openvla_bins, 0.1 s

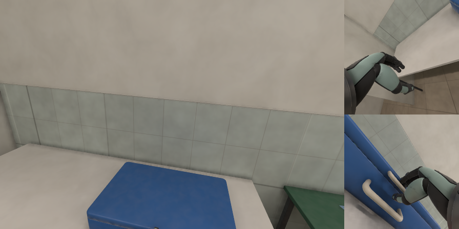R -64 434 514, 21 49 85, 19 -87 46, 21, tips 12 23 104, 18 58 105, 4 56 105. L -633 275 160, -15 88 45, 33 47 -82, 44, tips 12 -11 104, 18 -67 105, 3 -68 105. Base. Head -40 14. Camera 668, 6 -95 -31

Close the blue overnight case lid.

128 128 128 128 128 128 75 128 128 128 128 128 128 128 129 128 128 128 128 128 128 128 140 128 128 128 128 128 128 128 128 128 128 128 128 128 128
